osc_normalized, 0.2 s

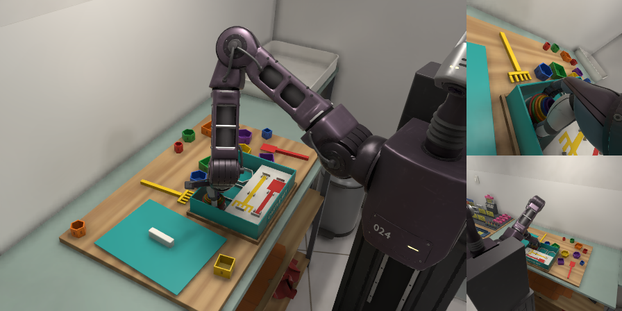R 167 -448 52, 0 0 -100, -65 -76 0, 54, tips 12 4 105, 20 70 105, 5 71 105, -9 35 47, -18 35 43. Base. Camera 745 107 773, -62 -53 -58, -67 74 5

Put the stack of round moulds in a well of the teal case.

[0.005, 0.003, -0.028, 0.000, 0.000, 0.000, 0.03, 0.000, 0.000, 0.000, 0.000, 0.000, 0.000, 0.000, 0.000, 0.000, 0.000, 0.000, 0.000, 0.000, 0.000, 0.000, 0.000, 0.000, 0.000]
